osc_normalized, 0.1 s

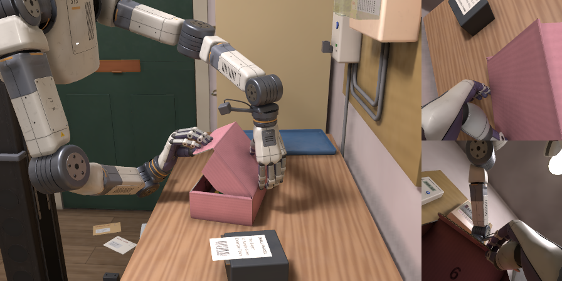R 440 -24 944, 98 -17 9, -8 5 99, 0, tips 15 43 124, 21 56 126, 4 57 125, -13 55 121, -27 51 109. L 574 -17 873, -13 58 -80, -29 75 59, 91, tips 15 6 125, 21 -100 126, 4 -100 125, -12 -102 121, -28 -101 104. Base. Camera 569 -1084 1331, -11 94 -34, 99 10 -2

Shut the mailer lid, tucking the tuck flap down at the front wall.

[0.006, 0.001, -0.008, 0.012, 0.002, -0.009, 1.00, -0.009, -0.081, 0.037, 0.003, 0.051, 0.019, -0.003, 0.032, 0.012, -0.003, 0.013, 0.003, 0.000, 0.000, 0.000, 0.005, -0.004, 0.000, 0.000, 0.000, 0.000, -0.60, 0.000, 0.000, 0.000, 0.000, 0.000, 0.000, 0.000, 0.000, 0.000, 0.000, 0.000, 0.000, 0.000, 0.000, 0.000, 0.000, 0.000, 0.000]
